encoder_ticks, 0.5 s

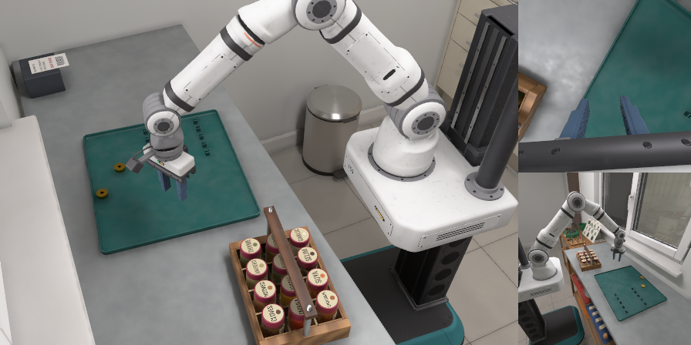R joints 5 36 96 0 48 -40, 620 -53 147, -1 0 -100, 56 -83 -1, 41. Torso joints 537. Base. Camera 714 812 1071, -23 -66 -71, -95 32 0
2111,2454,3144,2050,2599,1597,41,537,0,0,2048

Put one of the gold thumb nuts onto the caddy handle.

2180,2598,2925,2050,2671,1769,41,537,0,0,2048
